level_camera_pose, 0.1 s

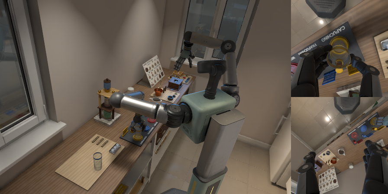R 368 637 1564, 0 100 0, -87 0 -50, 126, tips 0 -75 145, 23 74 147, 0 74 147, -23 74 147. L 38 1092 1297, 3 100 -1, -87 2 -50, 51, tips 0 33 145, 23 -27 146, 0 -35 147, -23 -27 146. Base. Camera 1198, 5 52 85, 100 -9 0
R592659641500600500413500450126t500500500i500500500m500500500r500500500 L509773574503600499413502450051t500500500i500500500m500500500r500500500 B500500500

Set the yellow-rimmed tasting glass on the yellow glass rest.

L509774574503600499413502451036t500486497i500503500m500515498r500504500
